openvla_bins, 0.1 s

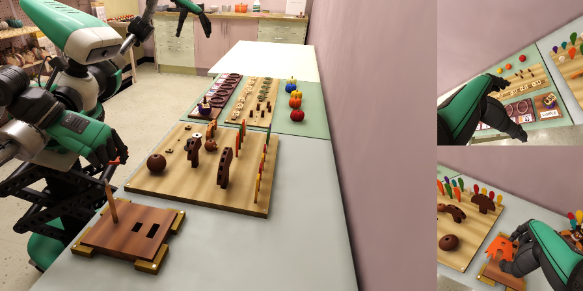R -231 27 593, 7 63 77, 97 14 -21, 26, tips 15 18 124, 15 74 125, 6 45 63, -10 42 56, -22 42 51. L -100 -435 1082, -2 86 52, -100 -1 -2, 96, tips 15 12 123, 21 -106 124, 4 -106 125, -13 -107 122, -28 -104 102. Base. Camera 502, 2 -86 -52

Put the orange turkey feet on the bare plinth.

125 135 122 128 128 128 29 128 128 128 128 128 128 128 128 128 128 128 128 128 128 128 128 128 128 128 128 128 255 128 128 128 128 128 128 128 128 128 128 128 128 128 128 128 128 128 128
